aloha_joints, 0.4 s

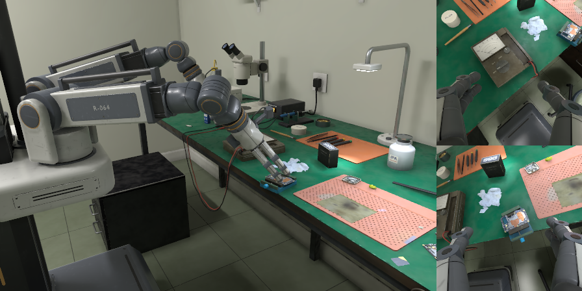R joints 48 96 12 34 -73 51, 497 -468 85, 64 9 -76, -13 -97 -22, 125, tips 0 -71 145, 12 70 146, -12 70 146. L joints -35 104 50 1 -72 82, 525 -172 132, 41 -32 -85, -67 -74 -5, 97, tips 0 58 146, 12 -56 147, -12 -56 147. Torso joints 468. Camera 17 -1100 409, 44 83 -34, 88 -48 -4
[-0.613, 1.814, 0.050, 0.025, -1.262, 1.438, 0.77, 0.000, 0.058, 0.146, 0.012, -0.056, 0.147, -0.012, -0.056, 0.147, 0.835, 1.674, 0.012, 0.595, -1.278, 0.892, 0.99, 0.000, -0.071, 0.145, 0.012, 0.070, 0.146, -0.012, 0.070, 0.146, 0.468]

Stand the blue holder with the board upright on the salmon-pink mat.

[-0.614, 1.814, 0.050, 0.025, -1.262, 1.439, 0.78, 0.000, 0.058, 0.146, 0.012, -0.057, 0.147, -0.012, -0.057, 0.147, 0.675, 1.731, 0.016, 0.258, -1.255, 0.542, 0.99, 0.000, -0.072, 0.145, 0.012, 0.070, 0.146, -0.012, 0.071, 0.146, 0.468]
